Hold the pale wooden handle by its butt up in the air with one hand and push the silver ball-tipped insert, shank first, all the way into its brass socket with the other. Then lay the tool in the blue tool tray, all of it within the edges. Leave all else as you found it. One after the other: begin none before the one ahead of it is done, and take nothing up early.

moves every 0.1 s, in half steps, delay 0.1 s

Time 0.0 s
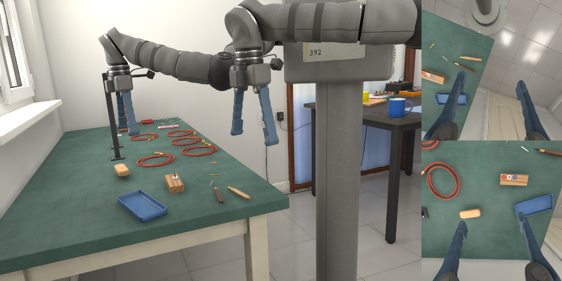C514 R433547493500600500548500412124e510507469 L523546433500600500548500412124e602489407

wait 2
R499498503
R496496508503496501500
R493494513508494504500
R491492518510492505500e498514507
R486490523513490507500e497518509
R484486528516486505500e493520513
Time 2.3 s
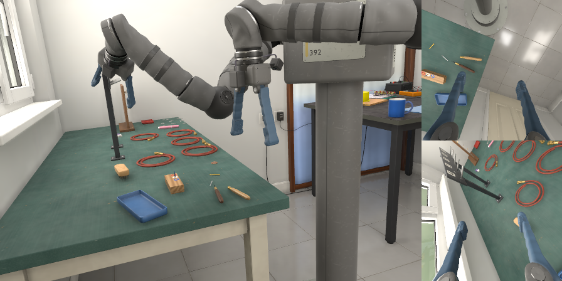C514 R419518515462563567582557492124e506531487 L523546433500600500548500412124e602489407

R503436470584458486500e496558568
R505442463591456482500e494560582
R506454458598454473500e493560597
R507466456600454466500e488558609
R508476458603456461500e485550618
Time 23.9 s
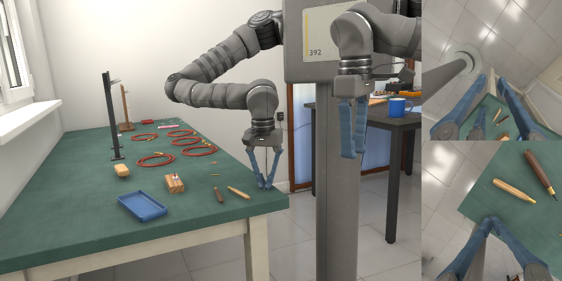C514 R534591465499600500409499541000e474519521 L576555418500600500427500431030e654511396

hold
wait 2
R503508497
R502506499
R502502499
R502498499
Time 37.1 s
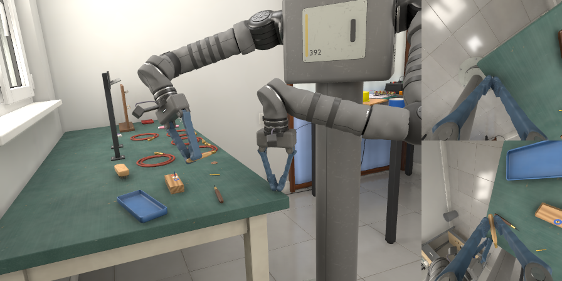C514 R487561448534587464441550563010e463500556 L542591460499600500411499546000e618544429

L503508497499500498514
L501506497
L501502497
L501498497
L505496496501498502500
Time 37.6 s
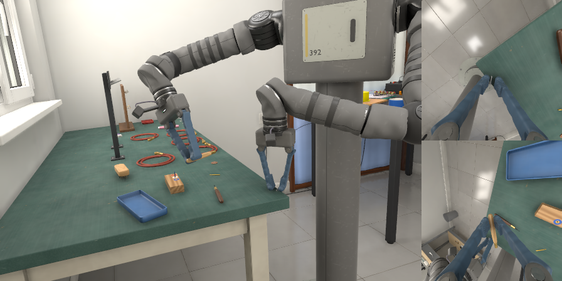C514 R487561448534587464441550563010e463500556 L542591460500600500411499546013e618543429

L504490499504498507500
L502490506510500520500e547530508
L503494510516500531500e574548521
L504498511520500538500e595556529
L503498510520500542500
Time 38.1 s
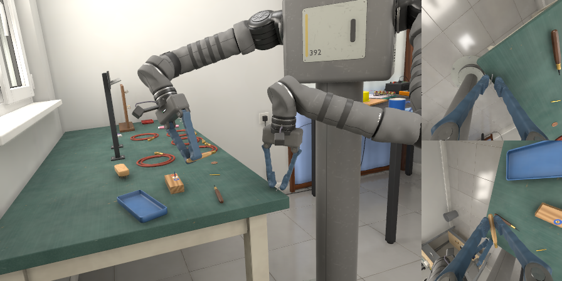C514 R487561448534587464441550563010e463500556 L542589461487599507412485545014e625547430

L503500510520500542500
L504500511520500542500
L504502511522500543500
L504504511522500541500
L503506510518500538500e594524544
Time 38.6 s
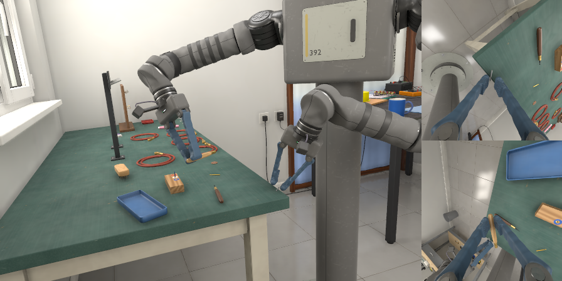C514 R487561448534587463441550563010e463500556 L543589464457588523422452540014e647557436

L502506508514500531500
L501504504509500520500
hold
hold
hold
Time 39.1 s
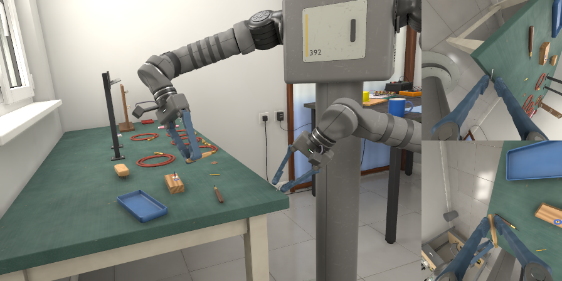C514 R487561448534587464441550563010e463500556 L544590464443577529432436535014e662560443

hold
L501502502
L499506503
L499508503
L499508503500498500500
L499506503
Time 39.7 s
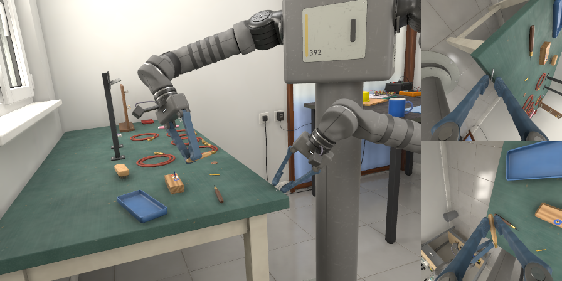C514 R487561448534587464441550563010e463500556 L543591465443577529432436535014e662560443

hold
hold
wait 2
L500500500500500500486
hold
hold
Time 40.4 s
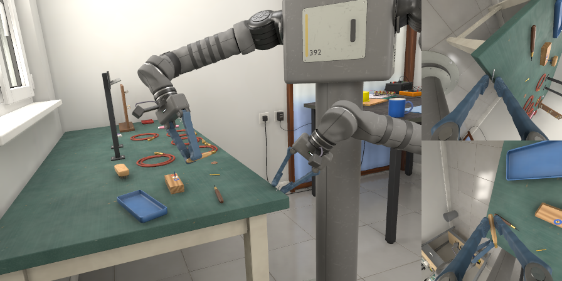C514 R487561448534587464441550563010e463500556 L543592465443577529431436535014e662561444

hold
hold
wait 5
L500496500
L500490500
L500484500
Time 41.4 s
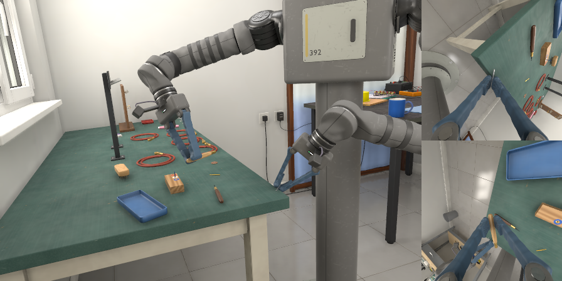C514 R487561448534587464441550563010e463500556 L543591465443577529431436535001e662561444

L498480501
R504500499 L489480499
R507500496 L477482501
R516500491 L461482504
R523500486 L449482506501502502500
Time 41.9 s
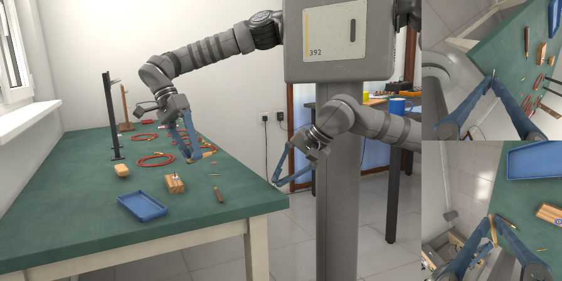C514 R487561448534587464441550563010e463500555 L541587465443577529431436535001e660560442

R530500482 L446474507503506501500e439496494
R534498481 L448464508503512503500
R530498482 L455448510506520505500
R523500486 L459434511508528506500
R514500491 L460422513511536507500e432462452
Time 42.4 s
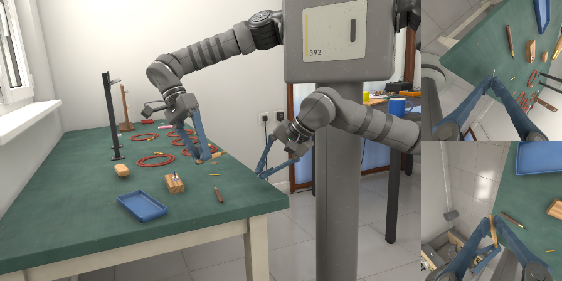C514 R494561444534587464441550563010e463502551 L530580467444575535436434539001e647558439

R507500496 L459418511511538507500e426456452
L456424506511536507500e424454459
L455434496508530506500e426454465
L458452488508522504500
L466470486505514503500
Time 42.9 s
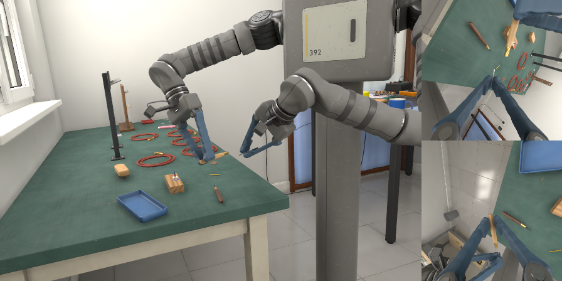C514 R495561443534587464441550563010e463502550 L520564468453569554451428549001e631549429

L480486490
L490494495
hold
hold
hold
hold
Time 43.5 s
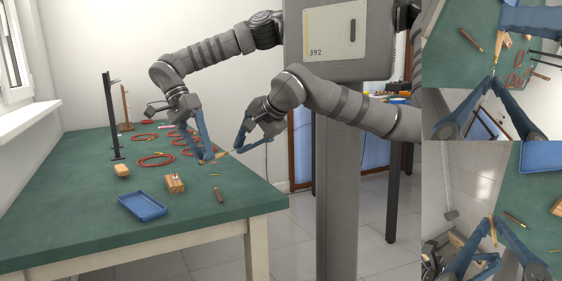C514 R495561443534587464441550563010e463502550 L517561466454568557453427550001e625545427

L497502497497496503500
L494502494495492506500
L491502490495490506500
L488502489495492506500
L491502492497494503500
L494500495
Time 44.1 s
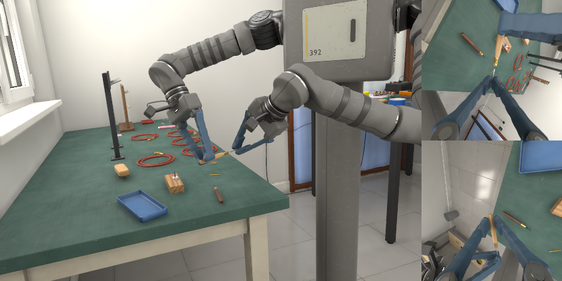C514 R495561443534587464441550563010e463502550 L516561465450568553453427549001e626547429

hold
hold
hold
L497500499
hold
L495500497
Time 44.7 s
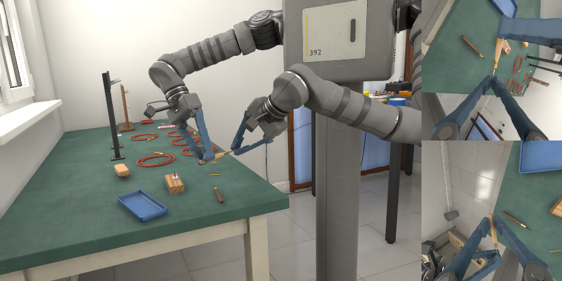C514 R495561443534587464441550563010e463502550 L515561464448568552453427549001e626547429

L494500495500502500500
L494500494
L494500494
L494500494
L494500494
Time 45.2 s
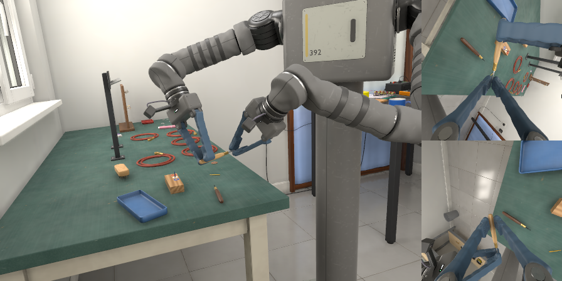C514 R495561443534587464441550563010e463502550 L513561463449568553454427550001e625546428

hold
hold
hold
L496500495
L494500494
L489500491
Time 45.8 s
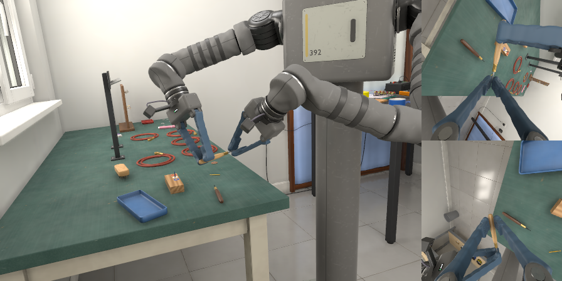C514 R495561443534587463441550563010e463502550 L513561462449568553454427550001e624546428

L488500489
L485498486
R505500503501498497500 L484498484500498500500
L484500482
L484500484
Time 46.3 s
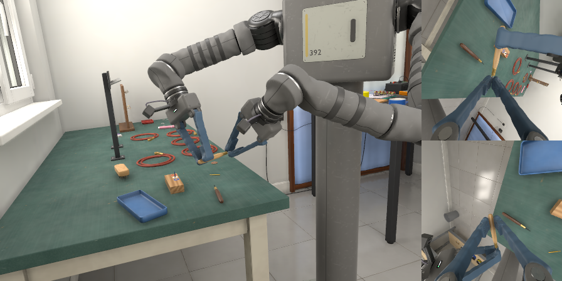C514 R494561443534587463441550563010e463502550 L510561461449568553453427549001e622545428

hold
hold
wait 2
L495500491
L500500494
L506500498
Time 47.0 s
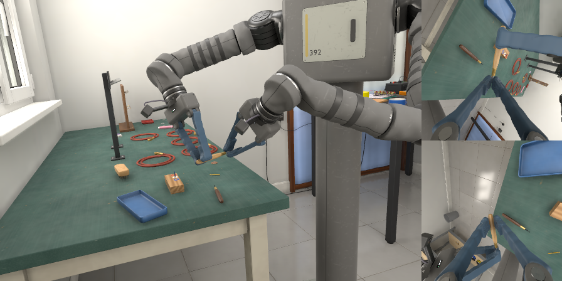C514 R493561442534587463441550563010e463502550 L510561460450568554453426549001e621544428

L509502503
L510502505
L508502506
hold
hold
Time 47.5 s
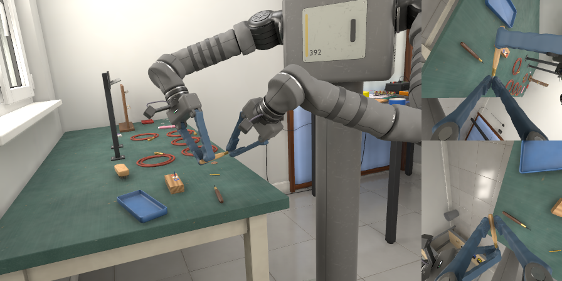C514 R495561443535586464441550563010e463502550 L511561461449568553453427549001e623545428

hold
hold
hold
L500500500
L499500498500500500518
hold
L499500498
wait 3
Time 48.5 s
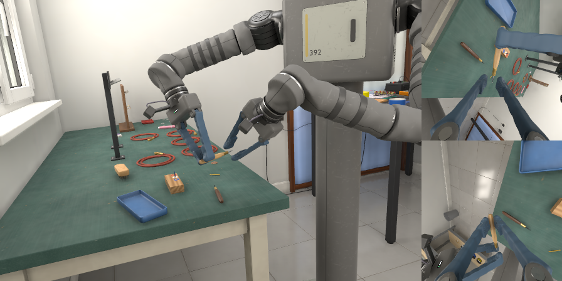C514 R495561443535587464441550563010e463502550 L511561461449568553453427549024e623545428

L500498500
L506494500
L519488500e511502496
L544478501e532504488
L568468502e552502479
L585466502e567500473
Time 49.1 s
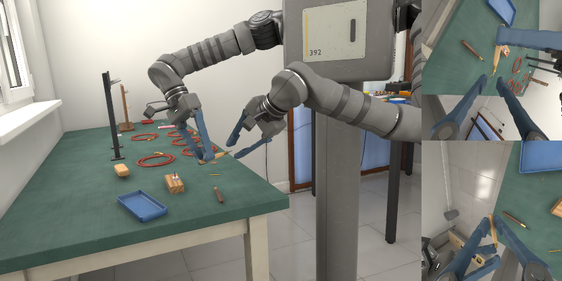C514 R495561443535586464441550563010e463502550 L515559461449568553453427549024e626545427

R500500500500502500500 L587470504e569498474
R494502502503506501500 L563482505e549498482
R486504502504514501500 L532492502501502497500e524498490
R468506506510526499500
R454510508514540498500
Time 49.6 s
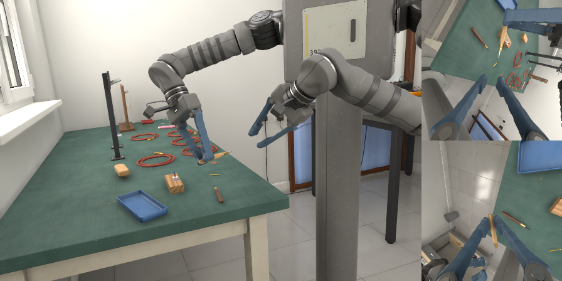C514 R494561444533587464443549566010e463502550 L529554462448568552453427549024e638546423

R438512509518554498500
R428516512523564499500
R421518515527572498500
R416518514527574500500
R414518515527574500500
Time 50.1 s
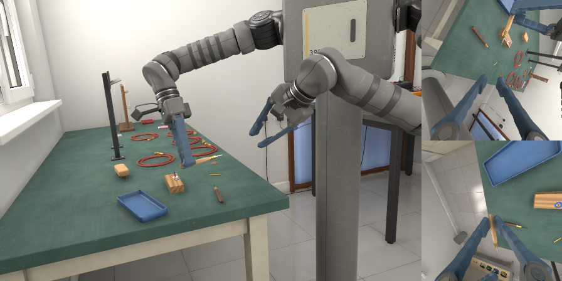C514 R481564446521592466476539589010e463500552 L530554462449568553453427549024e638545422

R417518516527574500500
R417518516527576498500
R419518517527576498500
R418518518527574500500
R419520517527574500500
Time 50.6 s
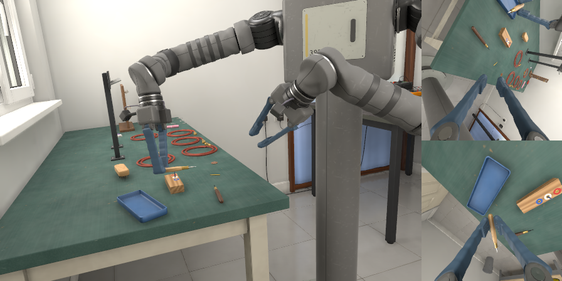C514 R462568449506597478531519593010e462498547 L530554462449568553453427549024e638545422

R423530516527570500500
R429542514523566499500
R443552512519554500500
R457554509515540501500
R475544506509524501500
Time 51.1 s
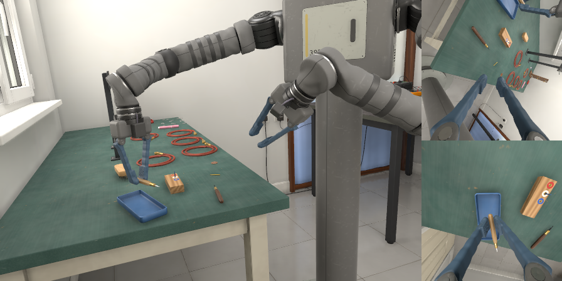C514 R446576453501600496574502568010e463499537 L530554462449568553453427549024e638545422

R487530504504512501500
hold
hold
hold
hold
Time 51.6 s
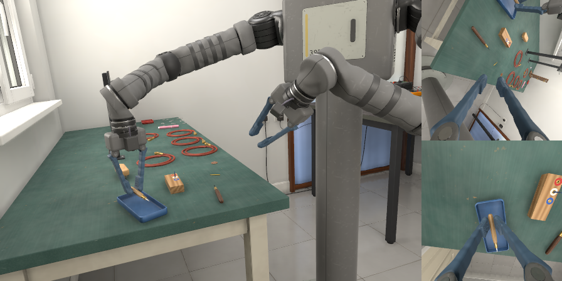C514 R443582454500600500581500559010e464501533 L530554462449568553453427549024e638545422

R500508500
R498516501
R499528503
R499534503498502501500
R501532502
R500524500
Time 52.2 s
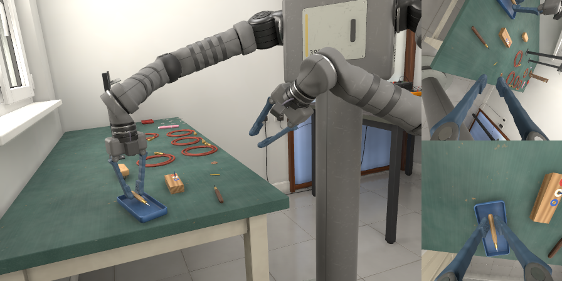C514 R442586454500600500581500559010e464503533 L530554462449568553453427549024e638545422

R500514500
R500508500500500500514
hold
hold
hold
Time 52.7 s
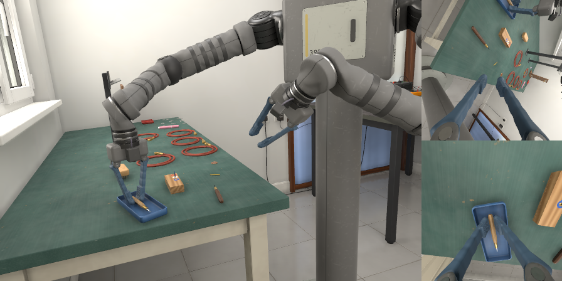C514 R442589454500600499581500558012e465504532 L530554462449568553453427549024e638545422

hold
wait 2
R501494502e496490501
R501482502
R506460505
R514440512
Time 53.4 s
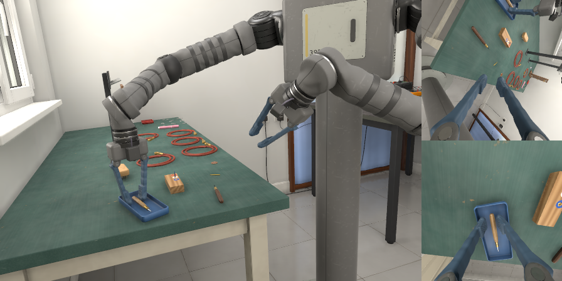C514 R442588454500600499581500558024e464503533 L530554462449568553453427549024e638545422

R531422526
R549412541
R563412553
R569420558
R561436552
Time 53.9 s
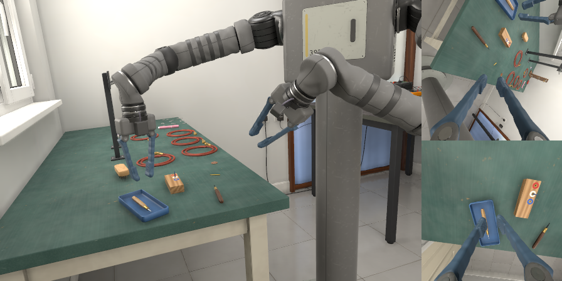C514 R450572460499600499581501558024e461495543 L530554462449568553453427549024e638545422

R551452541
R531472526
hold
hold
hold
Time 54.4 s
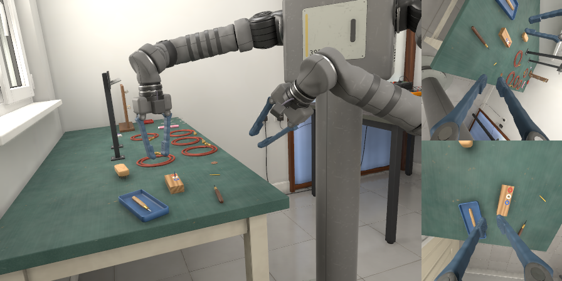C514 R460562469499600499581501558024e461490553 L530554462449568553453427549024e638545422

hold
hold
hold
hold
hold
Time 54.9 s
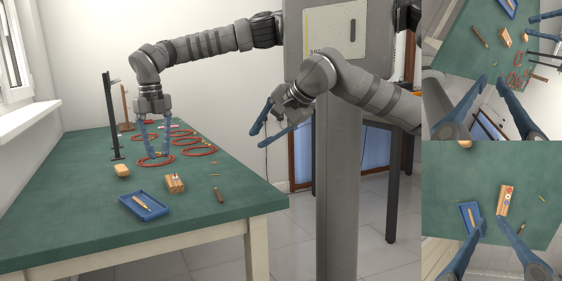C514 R460562469500600499581500558024e461490552 L530554462449568553453427549024e638545422

hold
hold
hold
hold
